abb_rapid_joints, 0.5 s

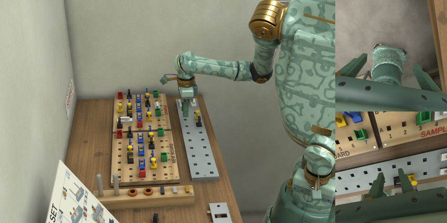R joints -32 6 65 118 82 -130 50, 45 -531 895, 0 0 -100, -81 -59 0, 34. L joints 15 -3 -36 102 66 -149 99, 345 43 899, 0 0 -100, 0 -100 0, 110. Torso joints 440. Base. Camera 1315 165 1774, -73 -45 -52, -52 85 0
T_ROB_R: MoveAbsJ [-31.5,6.0,64.7,117.5,81.6,-129.9,50.2], vmax, fine, tool0;
T_ROB_R: g_MoveTo 33.9;
T_ROB_L: MoveAbsJ [14.6,-3.0,-35.7,102.2,66.0,-149.3,98.7], vmax, fine, tool0;
T_ROB_L: g_MoveTo 110.0;
Set_torso [439.9];
Set_base [0.0,0.0,0.0];

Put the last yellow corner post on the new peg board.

T_ROB_R: MoveAbsJ [-35.8,-3.0,72.5,115.3,77.4,-120.5,31.8], vmax, fine, tool0;
T_ROB_L: MoveAbsJ [14.6,-3.1,-35.6,102.3,66.1,-149.7,98.9], vmax, fine, tool0;
Set_torso [439.0];
Set_base [0.0,0.1,0.0];
